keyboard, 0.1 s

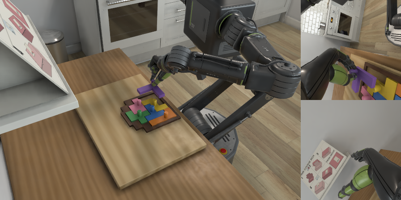R -107 308 955, -29 -6 -95, -96 4 29, 96, tips 15 -12 123, 21 106 124, 4 106 125, -13 107 122, -28 104 102. L 25 618 819, -48 87 7, -10 3 -99, 8, tips 15 -34 125, 24 -56 125, 6 -59 126, -10 -37 63, -21 -40 55. Camera 719, 1 66 75, 100 -1 0

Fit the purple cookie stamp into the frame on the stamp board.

L> x8
